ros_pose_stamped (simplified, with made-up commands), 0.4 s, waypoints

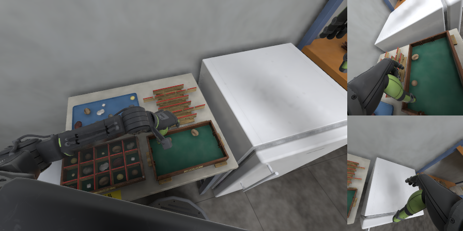R 471 -260 443, 0 0 -100, 100 0 0, 96, tips 15 -12 123, 21 106 124, 4 106 125, -13 107 122, -28 104 102. L 387 95 77, 0 0 -100, -84 54 0, 60, tips 15 3 125, 14 -100 125, 6 -44 74, -9 -40 66, -21 -39 60. Base. Head 12 56. Camera 92 14 658, 54 11 -83, 20 -98 0
right_pose: {position: {x: 0.4712, y: -0.2598, z: 0.4426}, orientation: {x: -0.707, y: -0.707, z: 0.000, w: 0.001}}
right_gripper: {position: 0.0960}
right_thumb: {thumb_x: 0.0149, thumb_y: -0.0120, thumb_z: 0.1231}
right_index: {index_x: 0.0211, index_y: 0.1056, index_z: 0.1242}
right_middle: {middle_x: 0.0039, middle_y: 0.1063, middle_z: 0.1253}
right_ring: {ring_x: -0.0126, ring_y: 0.1067, ring_z: 0.1216}
right_little: {little_x: -0.0282, little_y: 0.1044, little_z: 0.1022}
left_pose: {position: {x: 0.3874, y: 0.0953, z: 0.0766}, orientation: {x: 0.481, y: -0.877, z: -0.001, w: 0.002}}
left_gripper: {position: 0.0600}
left_thumb: {thumb_x: 0.0147, thumb_y: 0.0030, thumb_z: 0.1249}
left_index: {index_x: 0.0143, index_y: -0.1001, index_z: 0.1252}
left_middle: {middle_x: 0.0064, middle_y: -0.0440, middle_z: 0.0745}
left_ring: {ring_x: -0.0095, ring_y: -0.0399, ring_z: 0.0661}
left_little: {little_x: -0.0209, little_y: -0.0392, little_z: 0.0598}
base: {forward: 0.0000, left: 0.0000, turn_left: 0.000}
head: {pan: 0.204, tilt: 0.980}

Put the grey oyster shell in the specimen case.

right_pose: {position: {x: 0.4712, y: -0.2597, z: 0.4426}, orientation: {x: -0.707, y: -0.707, z: 0.000, w: 0.001}}
left_pose: {position: {x: 0.3875, y: 0.0953, z: 0.0763}, orientation: {x: 0.481, y: -0.877, z: -0.001, w: 0.002}}
left_gripper: {position: 0.0726}
left_thumb: {thumb_x: 0.0147, thumb_y: 0.0123, thumb_z: 0.1225}
left_index: {index_x: 0.0149, index_y: -0.1051, index_z: 0.1237}
left_middle: {middle_x: 0.0063, middle_y: -0.0440, middle_z: 0.0737}
left_ring: {ring_x: -0.0095, ring_y: -0.0398, ring_z: 0.0661}
left_little: {little_x: -0.0207, little_y: -0.0393, little_z: 0.0600}
base: {forward: 0.0001, left: 0.0002, turn_left: -0.001}
